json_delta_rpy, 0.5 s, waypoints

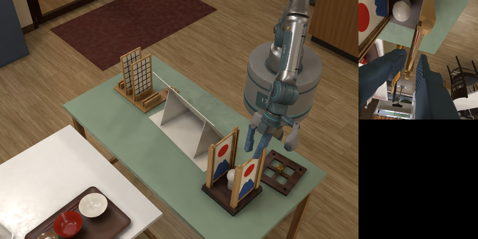R 647 62 291, 42 -14 -90, 35 93 2, 22. Base. Camera 1639 244 1467, -63 -31 -71, -43 90 -1

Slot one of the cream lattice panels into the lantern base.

{"arm": {"position": {"x": -40.7, "y": -90.4, "z": 43.4}, "rotation": {"roll": -0.7, "pitch": 4.8, "yaw": -1.0}}, "base": {"forward": 0.1, "left": 0.1, "turn_left": 0.0}}
